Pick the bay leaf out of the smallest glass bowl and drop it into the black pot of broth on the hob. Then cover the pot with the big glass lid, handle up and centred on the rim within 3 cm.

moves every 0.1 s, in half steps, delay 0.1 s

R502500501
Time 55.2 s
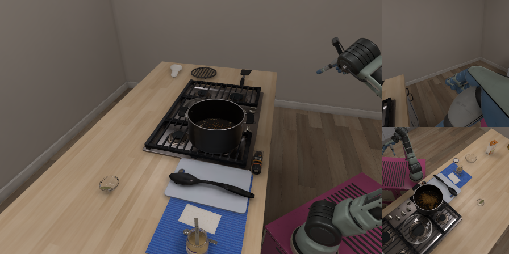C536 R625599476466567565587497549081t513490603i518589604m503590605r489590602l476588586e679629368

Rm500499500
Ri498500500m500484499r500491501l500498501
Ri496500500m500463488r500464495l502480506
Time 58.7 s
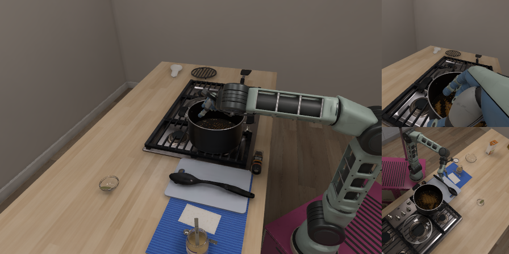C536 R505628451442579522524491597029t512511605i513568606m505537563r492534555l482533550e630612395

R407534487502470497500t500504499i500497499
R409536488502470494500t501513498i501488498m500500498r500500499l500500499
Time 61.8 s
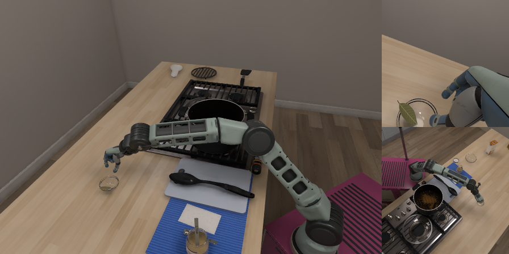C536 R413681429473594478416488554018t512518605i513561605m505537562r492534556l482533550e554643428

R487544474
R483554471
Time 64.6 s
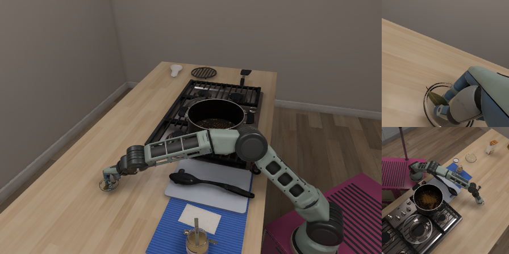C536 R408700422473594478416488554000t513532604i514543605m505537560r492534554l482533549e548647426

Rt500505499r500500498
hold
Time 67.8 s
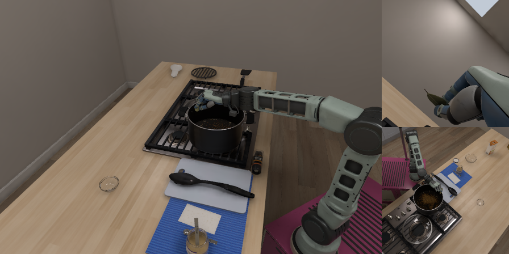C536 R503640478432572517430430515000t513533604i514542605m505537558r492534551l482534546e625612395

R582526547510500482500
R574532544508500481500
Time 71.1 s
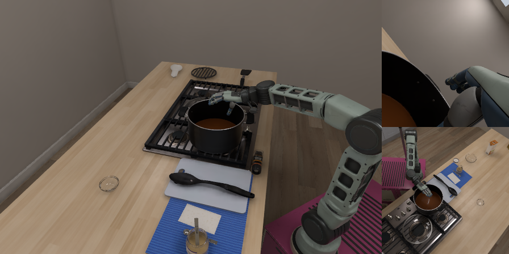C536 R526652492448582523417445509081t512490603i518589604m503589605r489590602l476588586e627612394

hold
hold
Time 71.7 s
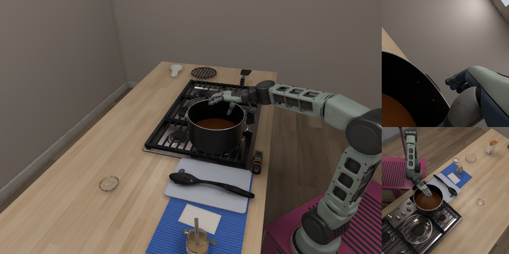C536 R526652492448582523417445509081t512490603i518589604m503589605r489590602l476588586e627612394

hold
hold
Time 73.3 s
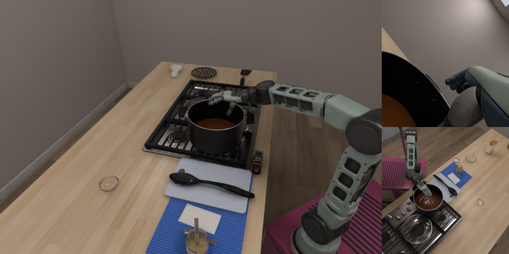C536 R526652492448582523417445509081t512490603i518589604m503589605r489590602l476588586e627612394

hold
hold
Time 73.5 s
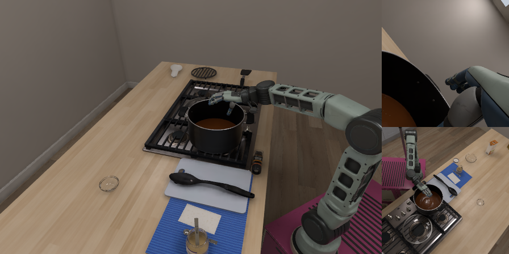C536 R526652492448582523417445509081t512490603i518589604m503589605r489590602l476588586e627612394

hold
hold
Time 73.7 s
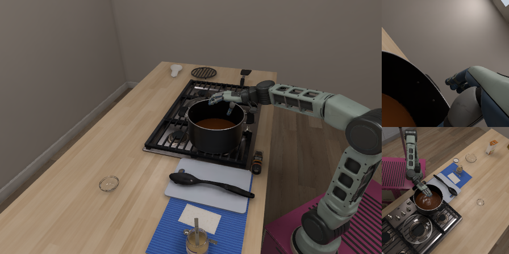C536 R526652492448582523417445509081t512490603i518589604m503589605r489590602l476588586e627612394

hold
hold
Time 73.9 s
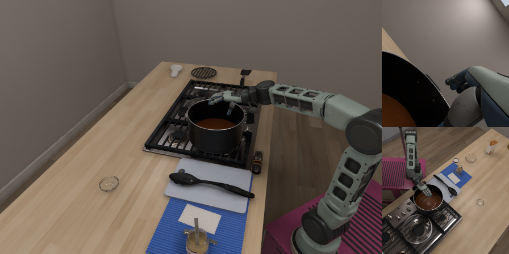C536 R526652492448582523417445509081t512490603i518589604m503589605r489590602l476588586e627612394

hold
R499494519502502501500t500505502i500498501m500498500r500497500l500498501
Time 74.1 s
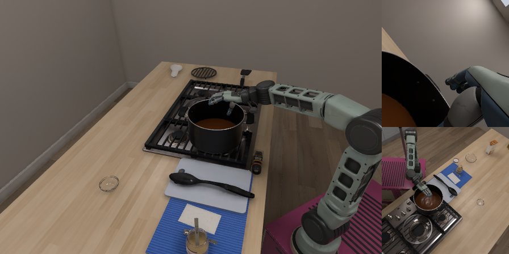C536 R526652492448582523417445509081t512490603i518589604m503589605r489590602l476588586e627612394

R498486542502504501500t500509501i500491501m500491500r500491500l500493504
R496482563503504502500i500490501m500490500r500494500l500493504
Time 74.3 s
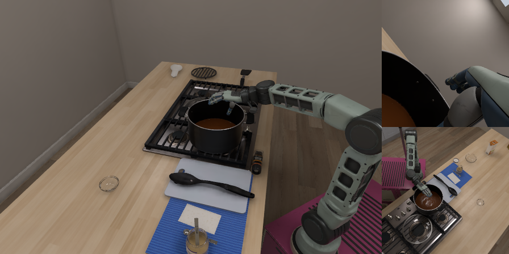C536 R525651494448582524417445509081t512490603i518589604m503589605r489589602l477588586e627612395

R497476575504504505500t500508500m500493500r500492500l500493503
R497476585502504504500t500507500i500496500m500495500r500494500
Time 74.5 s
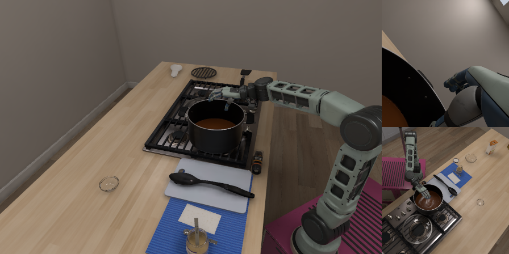C536 R525649500448581526418444510073t512496604i518581606m503582605r489583602l476583589e625612400

R498478591501506506500i500492500m500492500r500491500l500494502
R502486596498506506500t500505499i500489500m500489500r500489500l500491502
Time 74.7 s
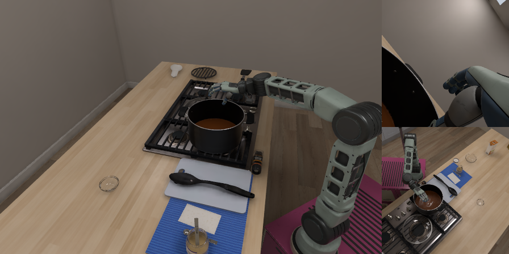C536 R524647510447580527419443510065t513501606i518579605m503579605r490579602l477579590e622613407

R501496598495504507500t500510500i500489500m500488500l500491501
R499514597494502505500t500512500i500496500m500495500e474520587
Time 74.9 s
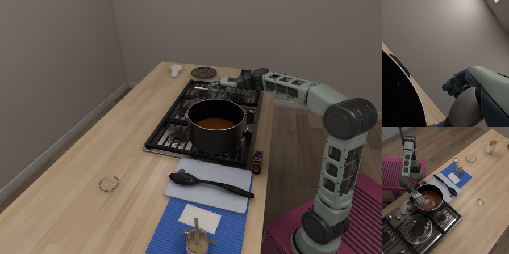C536 R524645520446579528420441513057t512503605i518572606m503573605r490574602l476575591e618614414

R498528591491500506500i500495500m500495500r500495500l500495500
R497542588488500506500t500501500r500495500
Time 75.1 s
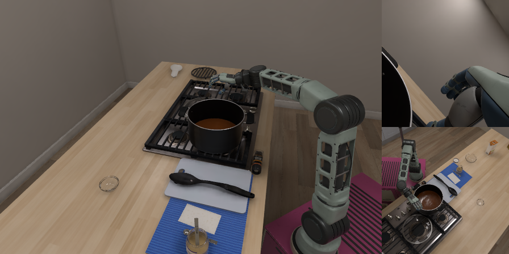C536 R523647531445579526421440515044t513510605i518567606m503567606r490569602l477569592e615616424

R491552579489500505500t500501500i500494500m500496500
R491554569489500505500i500499500m500499500
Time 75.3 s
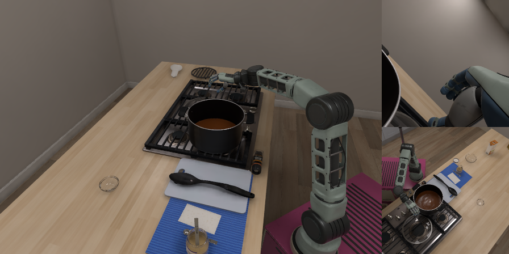C536 R523651541443579522423439517039t513514605i518565606m503566606r490566602l476567592e612619434

R490550556491500503500t500505499i500498499m500499499
R492540543493500503500t500501500i500501500
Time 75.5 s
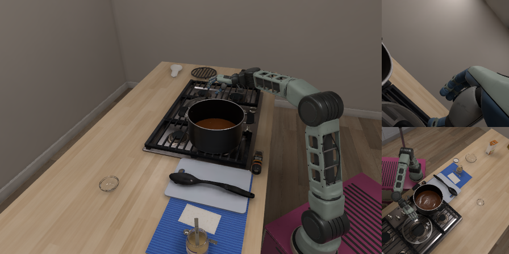C536 R521658549442579519424439520037t512514605i518562606m503564605r490564602l476566592e610622442

R494526530496500502500
R497512515
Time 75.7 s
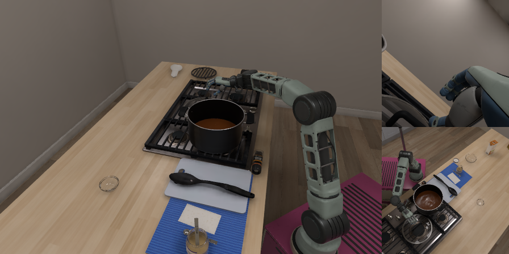C536 R520663554441579516424439522034t512516604i518562605m503564605r490564602l476566592e608625448

Rm500500501
R504498498
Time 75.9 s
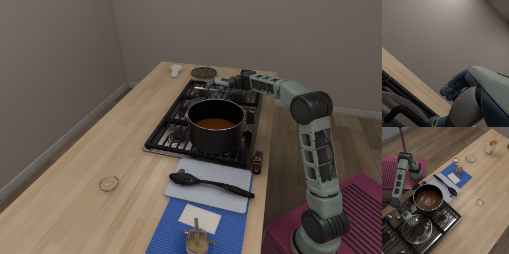C536 R519665556441579516424439522036t512515605i518563605m503564605r490564602l476566592e607627450

hold
hold
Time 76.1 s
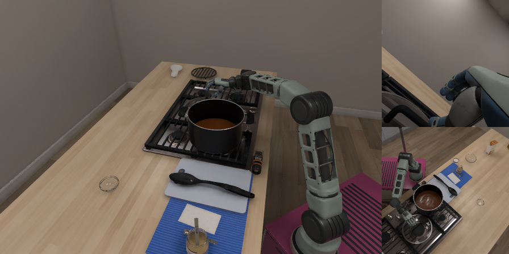C536 R519665556441579516424439522036t512515605i518564605m503564605r490564602l476566592e607627450

hold
hold
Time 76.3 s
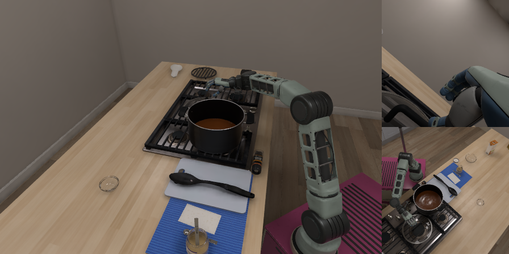C536 R520665556441579516424439522036t512515605i518564605m503564606r490564602l476566592e607627450

hold
hold
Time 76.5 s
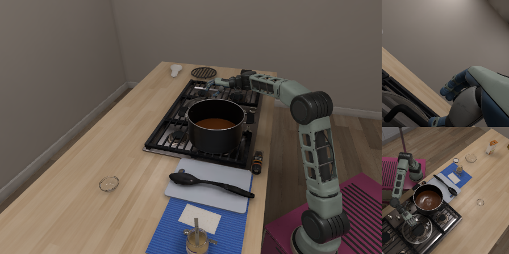C536 R520665556441579516424439522036t512515605i518564605m503564606r490564602l476566592e607626450

hold
hold
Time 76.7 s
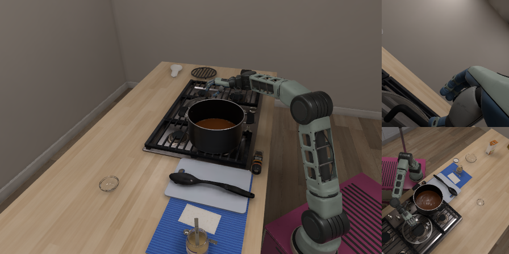C536 R520665556441579516424439522036t512515605i518564605m503564606r490564602l476566592e607626450

hold
hold
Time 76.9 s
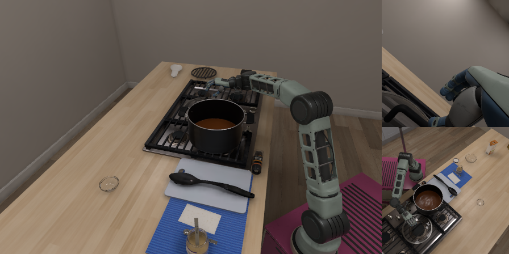C536 R520665556441579516424439522036t512515605i518564605m503564606r490564602l476566592e607626450

hold
hold
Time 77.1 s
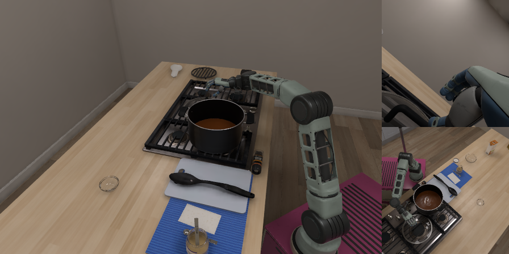C536 R520665556441579516424439522036t512515605i518564605m503564606r490564602l476566592e607626450

hold
hold
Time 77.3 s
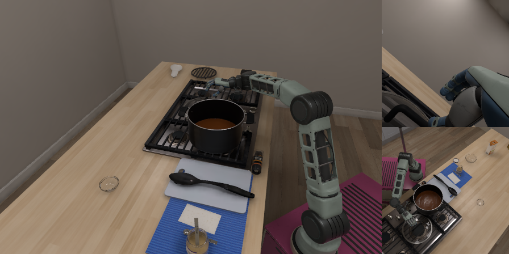C536 R520665556441579516424439522036t512515605i518564605m503564606r490564602l476566592e607626450

hold
hold
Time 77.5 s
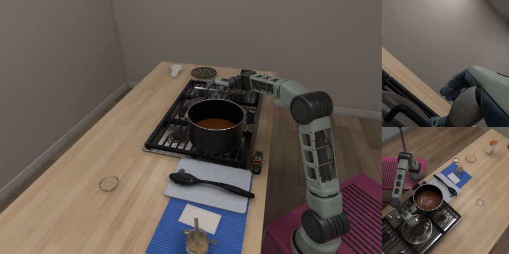C536 R520665556441579516424439522036t512515605i518564605m503564606r490564602l476566592e607626450

R494512501
R486530503499502502500
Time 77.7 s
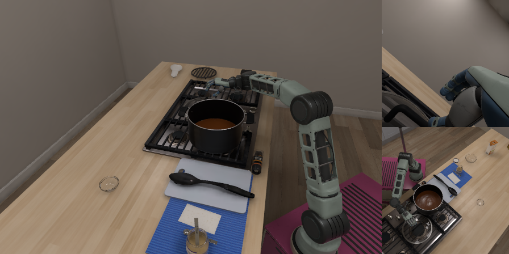C536 R520665556441579516424439522036t512515605i518564605m503564606r490564602l476566592e607626450

R481546504499504502500
R478550504500504500500t500501500i500499500m500499500r500498500l500497500
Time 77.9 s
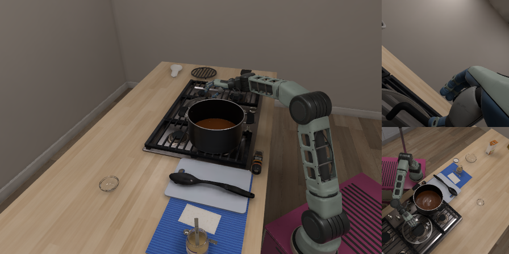C536 R518668556441579516425438523036t512515605i518564605m503564606r490564602l476566592e606627451

R475550505t501506499i500496499m500498499
R478540504t500504500i500496500m500496500r500497500
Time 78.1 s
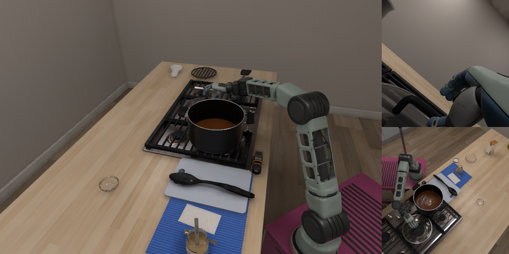C536 R515674557441579517425438524036t512515605i518563605m503563606r490564602l476566592e605628453

R483528503t501507499i500496500m500498500r500497500l500498500
R489516502t501516496i500492498m500495499
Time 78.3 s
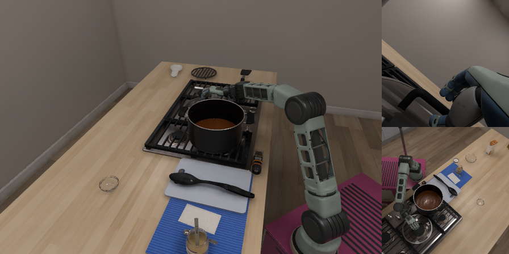C536 R513678557441579517425439524032t513517604i518561605m503562605r490563602l476564592e603630455

R496506502t500504500i500498500m500499500
Rt499496501i500502500
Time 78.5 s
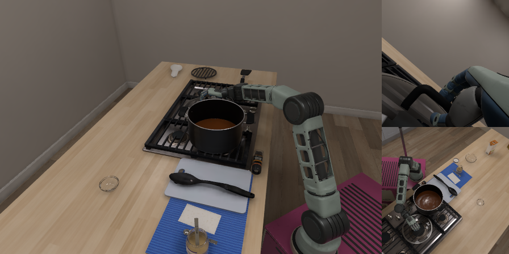C536 R511681558441579517425439524023t513523604i518558605m504560605r490560602l476562592e603631456

hold
Rt500500501i500497500m500496500r500496500l501496500
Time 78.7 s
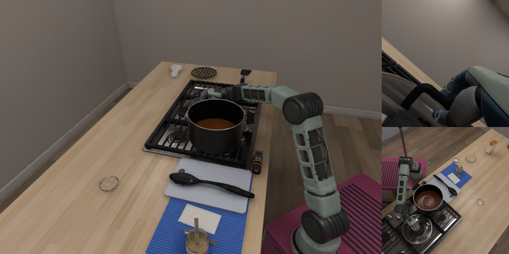C536 R511682558441579517425439524020t513525604i518557605m504559605r490560602l476562592e602631456

Rt500504500i500496500m500495500r500495500l501495500
Rm500495500l500495500
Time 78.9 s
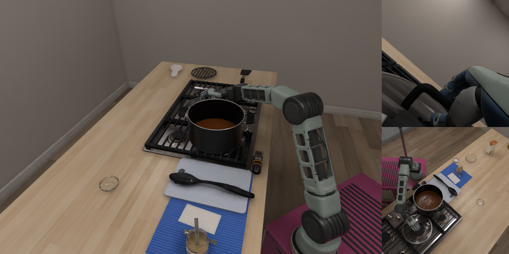C536 R511682558441579517425439524025t512521605i518559605m503559605r490559602l476561592e602631456

Rt500504500i500496500m500495500r500495500l500495500
Rt500504500i500496500m500495500r500495500l500495500
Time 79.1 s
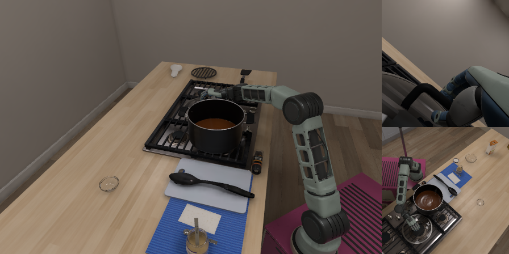C536 R511682558441579517425439524018t513525604i518555605m504555605r490556602l477558592e602631456

Rt500504500m500495500r500495500l500495500
Rt500504500i500496500m500495500r500495500l500495500
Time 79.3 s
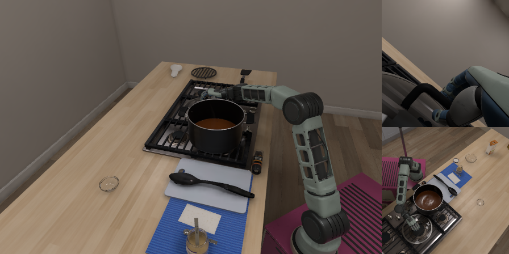C536 R511682558441579517425439524013t513527605i518553605m504552605r490553602l477555592e602631456

Rt500504500i500496500m500495500r500495500l500495500
Rt500504500i500496500m500495500r500495500l500494500
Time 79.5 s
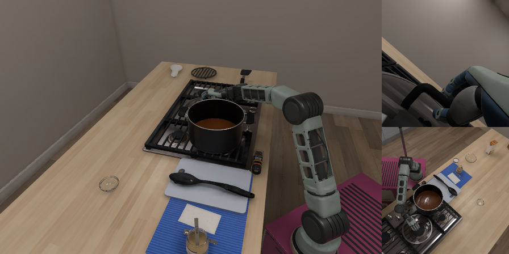C536 R511682558441579517425439524008t513529604i518551605m504549605r490550602l477552592e602631456

Rt500505500i500496500m500495500r500495500l500499500
Rt500505500i500496500m500496500r500495500
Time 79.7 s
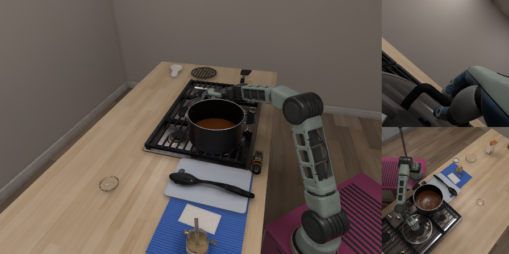C536 R511681558441579517425439524005t513531605i518549605m504547605r490548602l476550592e602631456

Rt500500499i500496500r500498500
Rt500501499i500496500l501498499
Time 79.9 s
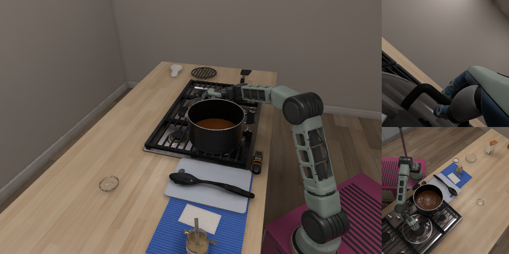C536 R511681558441579517425439524000t513532605i518546605m504543606r489545603l476550592e602631456

Rt501516494i499494497m500497498r500497498
Rt503529486i499487493m500493496r501495498
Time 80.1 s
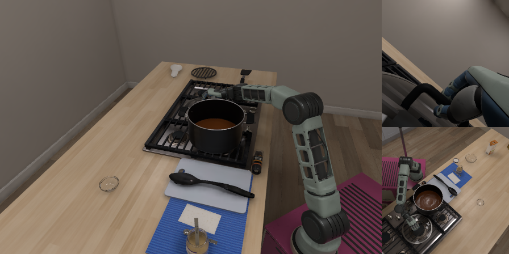C536 R511681558441579517425439524000t513532605i518545606m504542606r489545603l476550592e602631456

Rt505537478i499483490m501491494r501495498
R503494499t505534479r501495498l500497499
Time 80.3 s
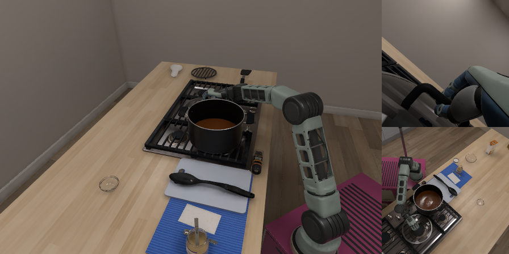C536 R511682558441579517425439524000t513535604i517543604m503541604r489544602l477550592e602631456

R502482501m501494496
R502466504t505531481i499483491
